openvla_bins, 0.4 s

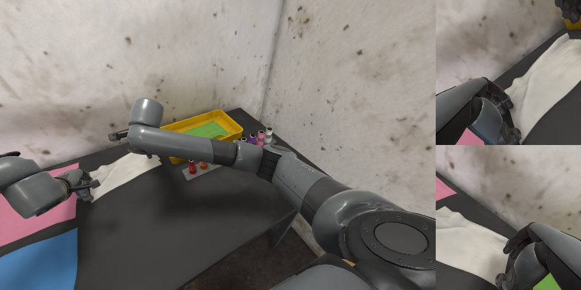R -254 19 611, -5 76 64, -51 -57 64, 37, tips 17 20 123, 26 73 125, 6 73 124, -15 73 121. L -427 151 559, -7 64 77, 53 68 -51, 35, tips 17 -21 124, 26 -73 124, 6 -73 124, -15 -73 121. Base. Camera 1310, 0 -74 -68

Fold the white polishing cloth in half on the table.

120 121 140 131 124 121 118 128 125 128 128 131 128 128 131 128 128 131 128 127 113 121 122 129 120 153 128 131 127 128 125 128 128 125 128 128 125 128 128 128 128
